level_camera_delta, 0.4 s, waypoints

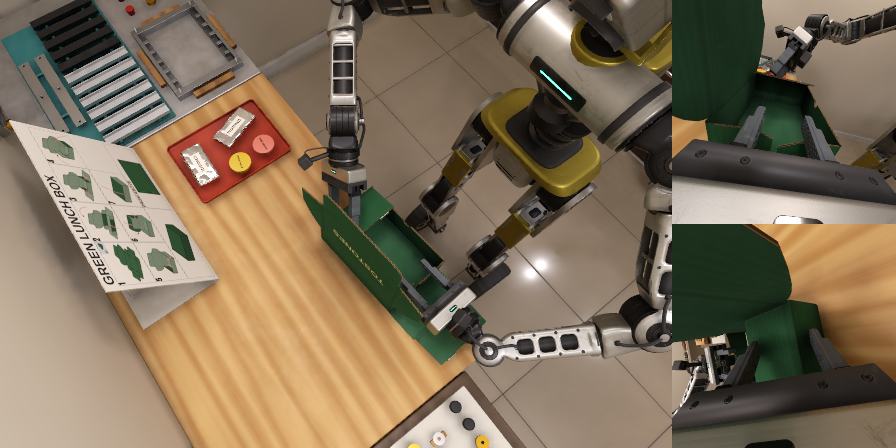R 22 956 388, 2 70 -72, -52 62 59, 68. L 172 961 257, -64 7 76, 76 0 65, 51. Base. Camera 1038, 0 93 36, 100 0 0

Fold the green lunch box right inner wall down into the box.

R502509495525500522492 L502511500498500499501 B500500500
